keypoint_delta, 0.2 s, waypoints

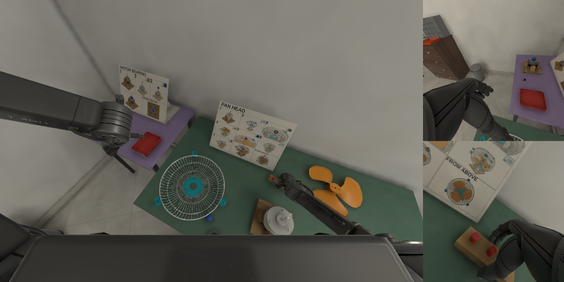R 382 768 270, -7 99 9, 55 -3 83, 50, tips 12 3 104, 20 66 106, 5 65 106, -9 35 48, -18 34 44. L -286 389 279, 10 87 48, 95 -22 20, 81, tips 13 10 103, 18 -89 104, 3 -90 105, -11 -90 102, -24 -88 86. Base. Head 0 54. Camera 789, 0 81 58, 100 0 0

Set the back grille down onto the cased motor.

R500466500494500491506500509t501499500i500509500m500509499r500499504l500499504 L500500500499501501499501501t500500500 B500500500 E501500
